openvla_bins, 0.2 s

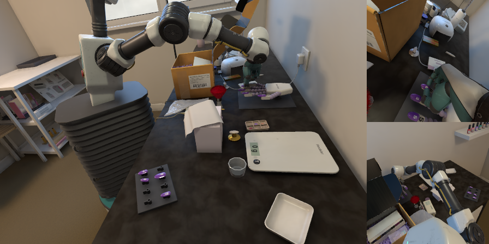R 283 -160 880, 1 92 39, 24 -38 89, 1, tips 18 33 107, 19 55 107, 6 43 72, -10 41 64, -21 40 58. Base. Camera 1195, -16 -82 -55

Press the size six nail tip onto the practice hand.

128 129 129 128 128 128 0 128 128 128 128 128 129 128 128 128 128 128 128 128 128 128 128 128 128
